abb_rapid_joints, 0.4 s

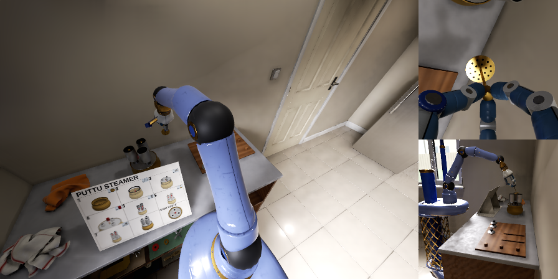R joints -3 24 6 84 -4 41 13, 673 78 329, 51 7 -86, 86 -8 51, 8, tips 0 -13 146, 11 5 147, -10 6 146. Torso joints 595. Base. Camera 15 117 785, 66 -31 -68, -42 -91 0
MoveAbsJ [-2.5,23.7,6.3,84.3,-4.1,41.0,13.2], vmax, fine, tool0;
g_MoveTo 8.3;
Set_thumb [0.0,-12.7,146.3];
Set_index [10.8,5.3,146.8];
Set_middle [-10.3,5.5,146.5];
Set_torso [594.9];
Set_base [0.0,0.0,0.0];

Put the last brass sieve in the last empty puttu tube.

MoveAbsJ [-2.4,23.7,6.3,84.3,-4.0,41.0,13.1], vmax, fine, tool0;
g_MoveTo 0.0;
Set_thumb [0.0,-6.3,143.4];
Set_index [2.5,-0.2,141.8];
Set_middle [-2.2,1.5,142.0];
Set_base [0.0,70.2,0.0];
